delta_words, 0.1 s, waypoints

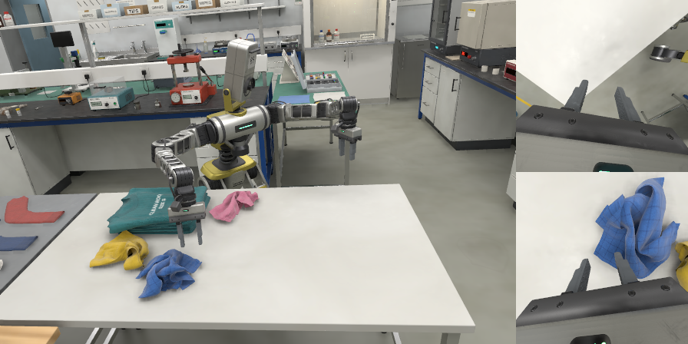R -271 686 983, 4 94 -33, -99 0 -11, 45. L 311 609 1401, 0 100 0, -50 0 87, 50. Base. Camera 1571, -4 42 91, 100 8 0

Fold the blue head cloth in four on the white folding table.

R left 3 down 31 near 10 tipnear 1 ccw 1 close 5 L up 1 tipaway 0 B500500500
